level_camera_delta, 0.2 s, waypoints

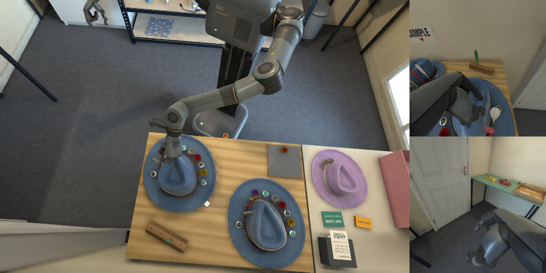R -522 833 985, 27 86 -42, -92 10 -37, 31, tips 17 14 123, 26 79 125, 6 44 75, -13 40 67. L -146 903 293, -47 88 -1, -36 -18 92, 4, tips 17 -32 123, 25 -61 125, 6 -44 75, -13 -40 67. Base. Camera 1963, 3 92 39, 100 -4 0

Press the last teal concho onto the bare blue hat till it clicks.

R501499500500500500500t500500500i500499500m500500500r500500500 L496499497500498500502t500502500i500499500m500500500r500500500 B500500500
